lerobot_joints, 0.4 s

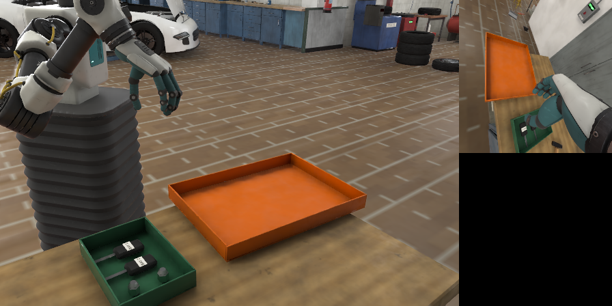R joints 43 58 110 65 -107 12, 460 -441 288, -5 -3 -100, 99 12 -5, 53, tips 15 13 124, 21 79 125, 4 82 125, -12 83 122, -27 81 110. Torso joints 374. Camera 790 -1181 539, -19 89 -41, 98 22 2
{"j1.pos": 43.3, "j2.pos": 58.0, "j3.pos": 109.7, "j4.pos": 64.6, "j5.pos": -107.1, "j6.pos": 12.0, "grip.pos": 55, "thumb_x.pos": 15.0, "thumb_y.pos": 13.1, "thumb_z.pos": 124.5, "index_x.pos": 21.0, "index_y.pos": 79.3, "index_z.pos": 125.4, "middle_x.pos": 4.0, "middle_y.pos": 82.1, "middle_z.pos": 125.4, "ring_x.pos": -12.5, "ring_y.pos": 82.7, "ring_z.pos": 121.7, "little_x.pos": -27.1, "little_y.pos": 80.7, "little_z.pos": 110.1, "t1.pos": 374.1}

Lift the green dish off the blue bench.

{"j1.pos": 44.6, "j2.pos": 50.8, "j3.pos": 94.4, "j4.pos": 59.2, "j5.pos": -106.4, "j6.pos": -16.6, "grip.pos": 26, "thumb_x.pos": 15.0, "thumb_y.pos": 28.6, "thumb_z.pos": 124.5, "index_x.pos": 21.0, "index_y.pos": 66.5, "index_z.pos": 125.5, "middle_x.pos": 4.0, "middle_y.pos": 69.2, "middle_z.pos": 125.5, "ring_x.pos": -12.5, "ring_y.pos": 68.7, "ring_z.pos": 121.9, "little_x.pos": -27.1, "little_y.pos": 70.9, "little_z.pos": 109.3, "t1.pos": 374.1}
